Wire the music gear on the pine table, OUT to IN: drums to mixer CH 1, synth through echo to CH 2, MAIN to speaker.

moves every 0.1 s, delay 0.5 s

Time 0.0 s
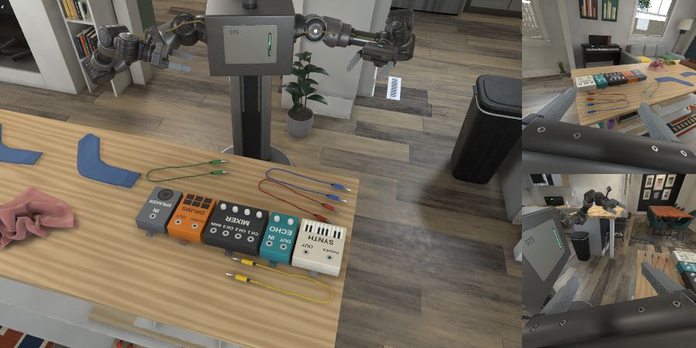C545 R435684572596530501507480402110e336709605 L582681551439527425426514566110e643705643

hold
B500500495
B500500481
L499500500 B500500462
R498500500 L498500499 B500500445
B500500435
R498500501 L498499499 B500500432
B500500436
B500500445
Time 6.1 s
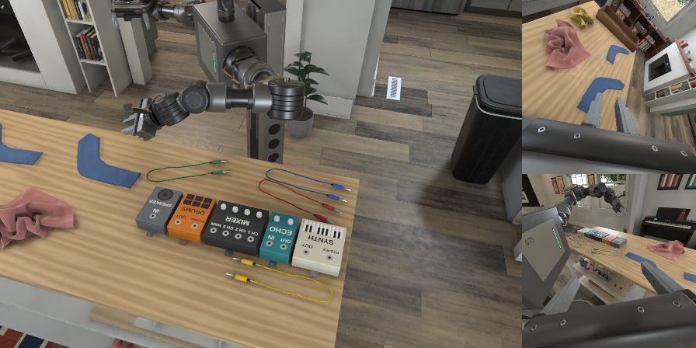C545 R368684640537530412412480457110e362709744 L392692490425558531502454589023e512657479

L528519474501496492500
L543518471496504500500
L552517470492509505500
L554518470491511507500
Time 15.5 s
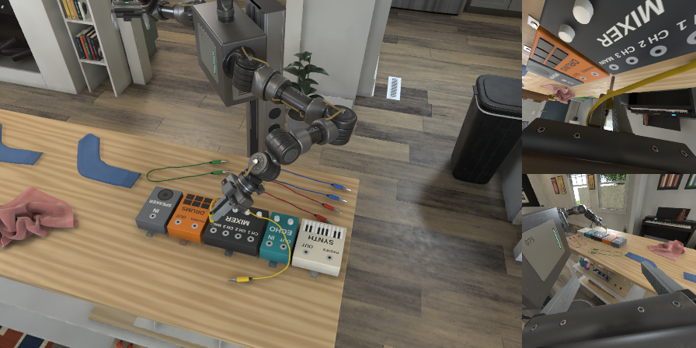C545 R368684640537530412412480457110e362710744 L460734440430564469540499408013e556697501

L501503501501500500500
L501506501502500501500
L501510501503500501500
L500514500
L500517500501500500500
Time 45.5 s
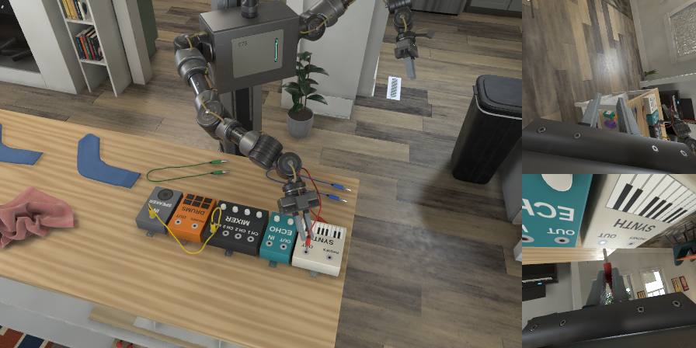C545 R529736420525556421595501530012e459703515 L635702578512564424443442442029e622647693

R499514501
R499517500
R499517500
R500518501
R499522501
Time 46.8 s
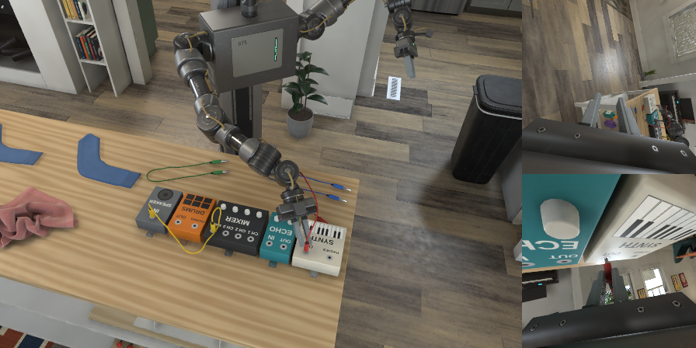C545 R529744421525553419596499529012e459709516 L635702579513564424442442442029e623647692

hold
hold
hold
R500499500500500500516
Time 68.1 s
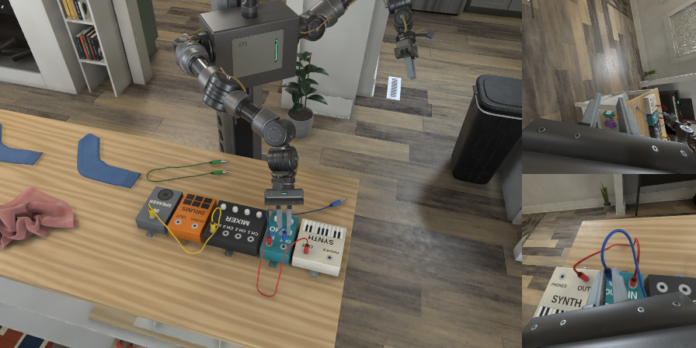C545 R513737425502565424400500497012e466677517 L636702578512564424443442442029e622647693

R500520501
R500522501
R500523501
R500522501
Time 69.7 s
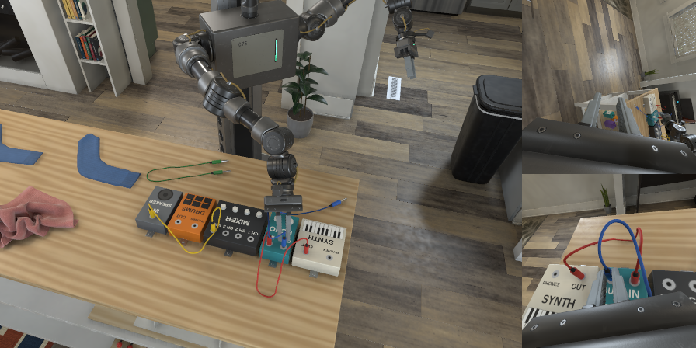C545 R513743425502562422400501498012e465682516 L635702579513564424443442442029e622647693

R500502501
R500501501
hold
hold
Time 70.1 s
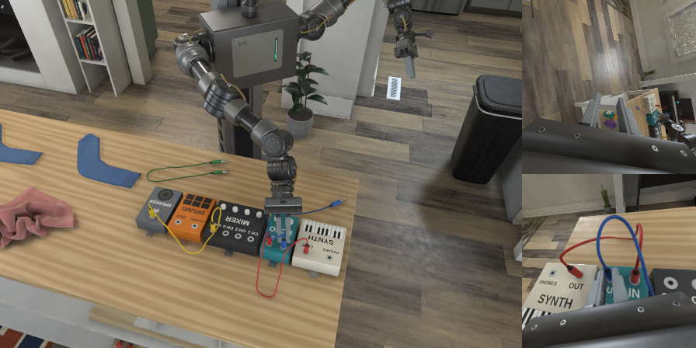C545 R513746425502562421400501498012e465684516 L635702579513564424443442442029e622647693

R500501501501500500516
hold
hold
R500499500
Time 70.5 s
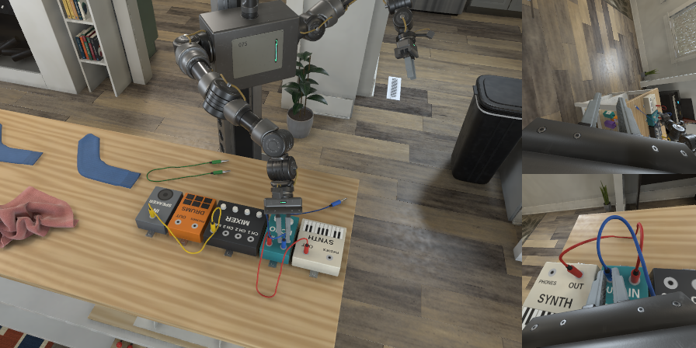C545 R513746425502564423400501497012e465683516 L636702578512564424443442442029e622647693

hold
hold
hold
R500497503
R500492507
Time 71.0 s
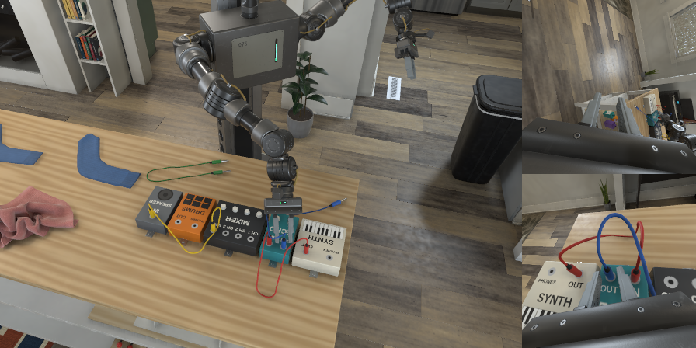C545 R513746425502564424400501497028e466683516 L636702578512564424443442442029e622647693

R499484514
R498477520500500501500
R498469523500497503500
R500462524500494507500e490462504
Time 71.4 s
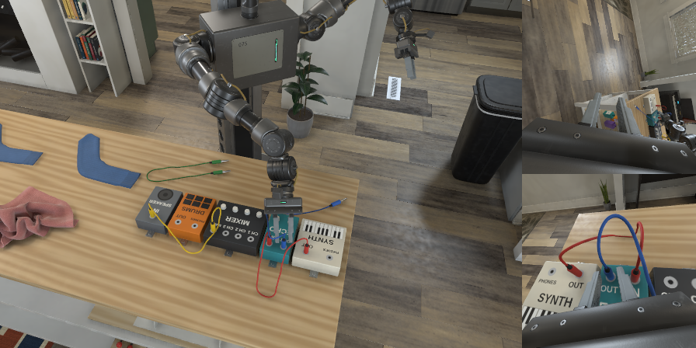C545 R513746425502564424400501497028e466683516 L636702578512564424443442442029e622647693

R500455521500490513500
R502452518500486518500
R503453514500484520500
R502457510500484519500
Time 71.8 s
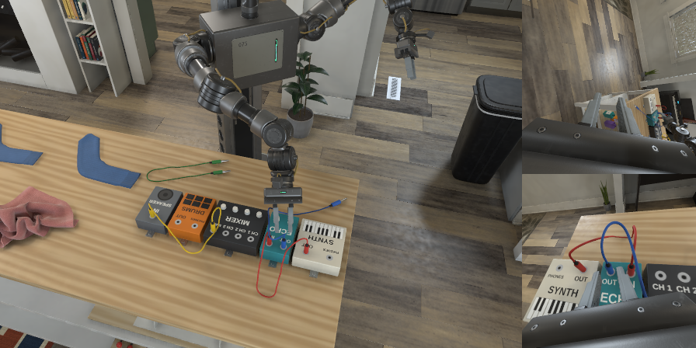C545 R513739432502564423400500497028e462677515 L635702578512564424443442442029e622647693

R501469506500488515500
R500480503500492510500
R501492501
hold
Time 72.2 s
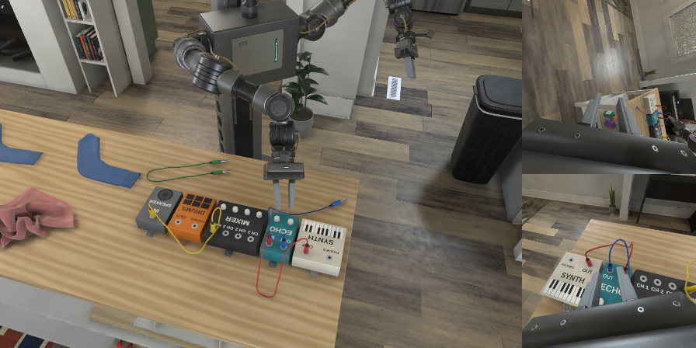C545 R513721440502564423404481481028e459661518 L636702578512564424443442442029e622647693

R500500500
hold
hold
R500498500 L500498500
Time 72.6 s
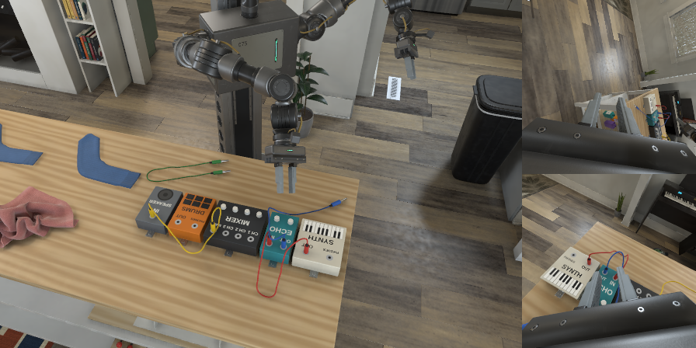C545 R514709442502564424413464467028e460652522 L635702578512564424443442442029e622647693

R500494500e500492500 L500493500e500493500
R500487500e499485500 L500486500e500486500
R499479500e499478500 L499479500e500479500
R499474500e499476501 L499474501e499476500
R500470500e500473502 L499470500e498473500
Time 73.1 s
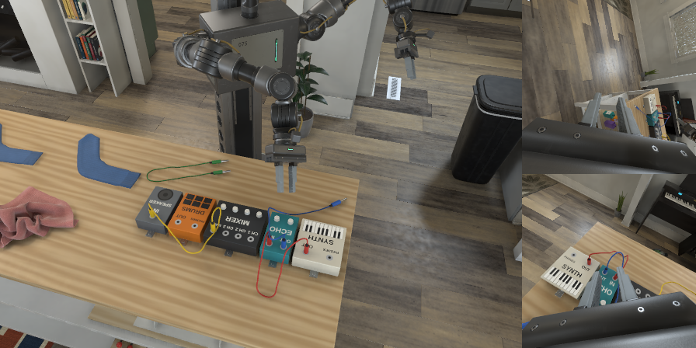C545 R514709442502565424413464467028e460651522 L635702578512564424443442442029e622647693

R500473500e500475501 L500473500e499475500
R500475500e499476500 L500476500e499475500
R500477500e499477500 L500478500e500477500
R500478500e500477500 L500478500e500477500
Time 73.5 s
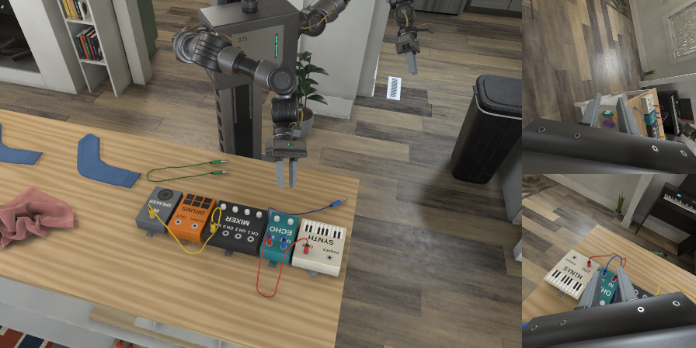C545 R514703442502564424413464467028e460646522 L635696578512564424443442442029e622642693

R500477500e500477500 L500477500e500477500
R500477500e499477500 L500477500e500477500
R500477500e499477500 L500476500e500477500
R499478500e499476500 L500477500e500477500
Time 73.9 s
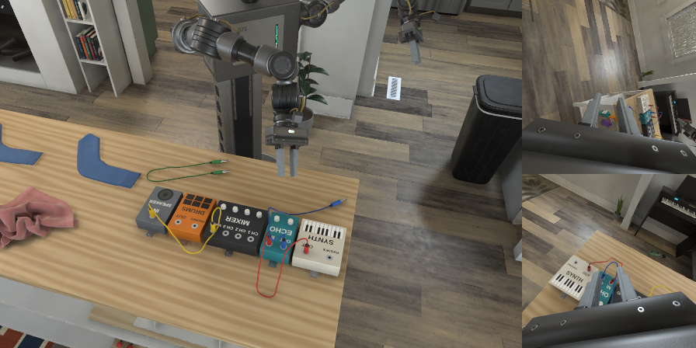C545 R514692442502564424413464467028e460636523 L636685578512564424443442442029e622632693

R499480500e499478499 L499479500e501479500
R500484500e499480498 L499484500e502482500
R500491500 L500491500e502489500
hold
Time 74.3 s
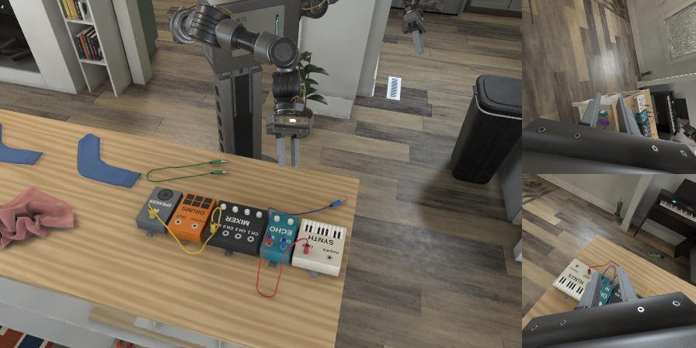C545 R514683442502565424413464467028e460627523 L636676578512564424443442442029e622623693

R500500500
hold
hold
hold
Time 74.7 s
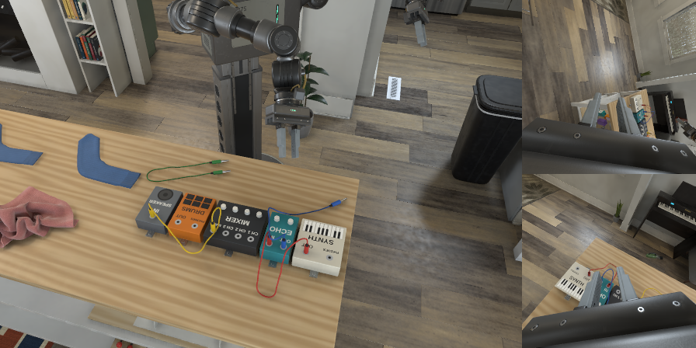C545 R514675442502565424413464467028e460618522 L635668578513564424443442442029e622614693

B500500505
B500500518
R501500500 L500500501 B500500536
R503499502 L501500503 B500500552
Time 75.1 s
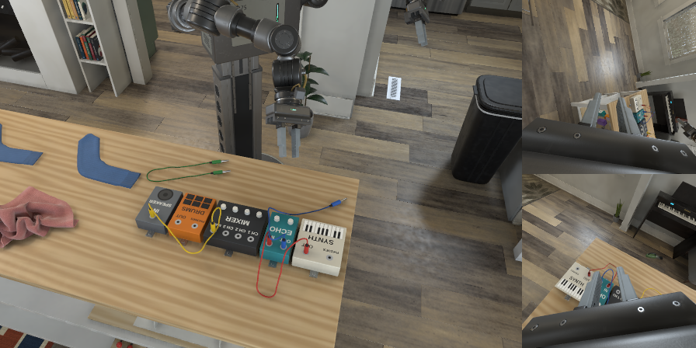C545 R514675442502565424413464467028e460617522 L636668578512564424443442442029e622613692

R504498503499499500500 B500500564
R503498503 B500500570
L500500502 B500500571
L499499500 B500500568
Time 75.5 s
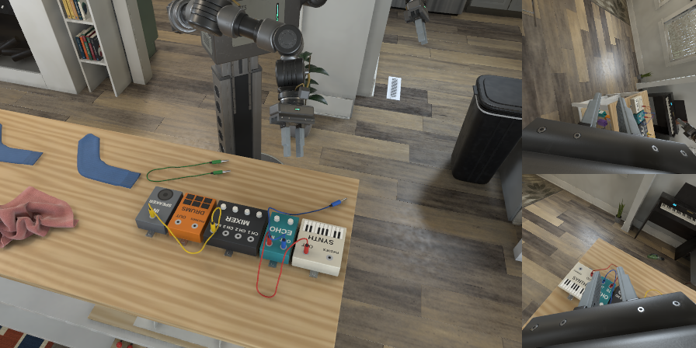C545 R519675443505565424414464465028e462617522 L637668582515564425444443440029e622613695

B500500558
L499499499 B500500544
R498500499 B500500526
L499499497
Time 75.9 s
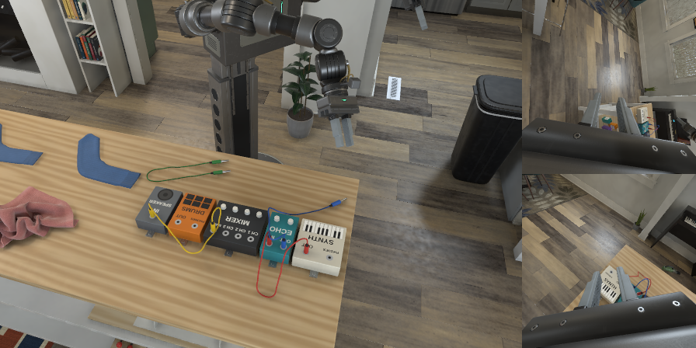C545 R556675454519564425422464449028e482617521 L646668613528564428456442431029e611613718

R497500496 L499499496
hold
hold
hold
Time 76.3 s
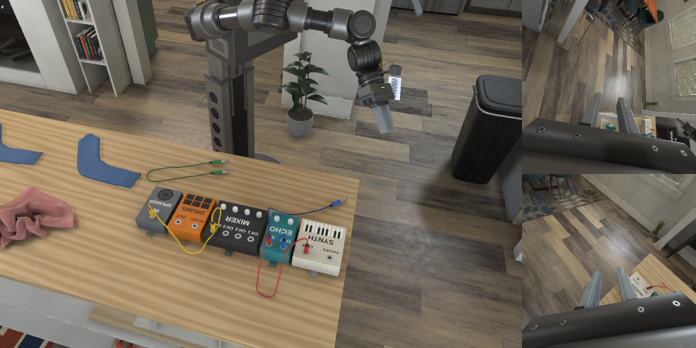C545 R585675468530564429430464438028e503617523 L649668639539564433467442425029e597613739

R500499502
hold
hold
hold
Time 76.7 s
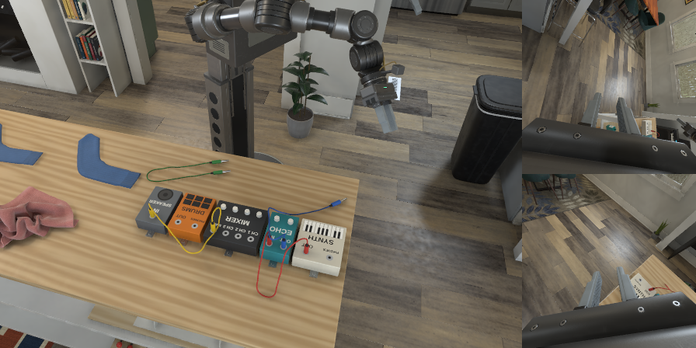C545 R585675468531564430431464437028e505617523 L649668639539564434467442425029e595613741

hold
R497505501504502497500
R493513501508505493500
R486527500517511486500
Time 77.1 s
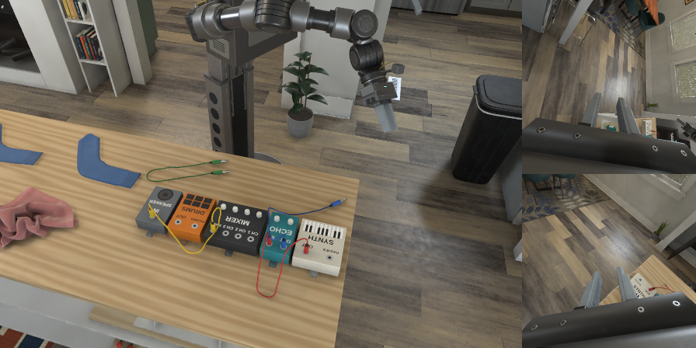C545 R585675468531564429431464437028e505617523 L649668639539564434468442425029e595613741

R480540500525517480500
R474551499533523476500
R471557500537527475500
R470559501540530477500
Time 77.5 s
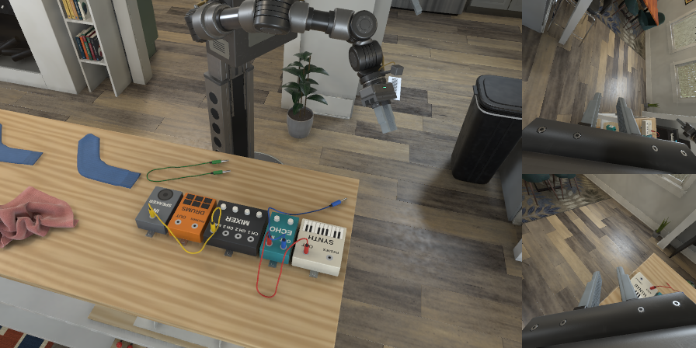C545 R584676468531566431429468438028e504617522 L649668639539564434468442425029e595613741

R470558503541532480500
R471557504542533484500
R471557504543533487500e467546483
R470557503543534490500
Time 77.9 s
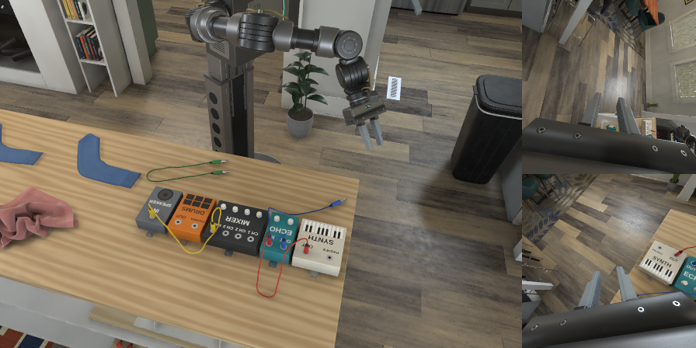C545 R576693468536578449411511455028e494625510 L649668639539564434467442425029e595613741

R471556502543534493500
R476554504541531497500
R484550505537527500500
R493542507529521501500
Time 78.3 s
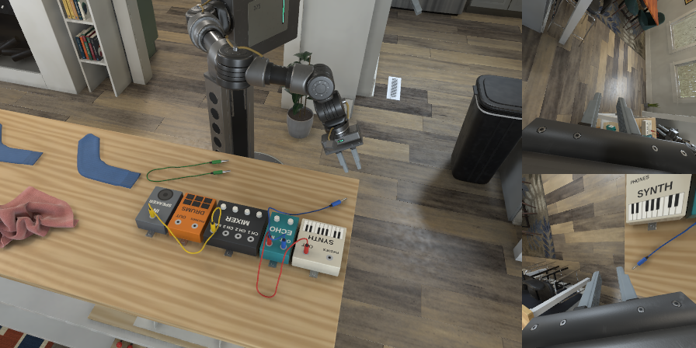C545 R564716470542589480412545514028e478644498 L649668639539564434467442425029e595613741

R501534507521516502500
R504523506513510502500
R504514504508505501500
R502505501
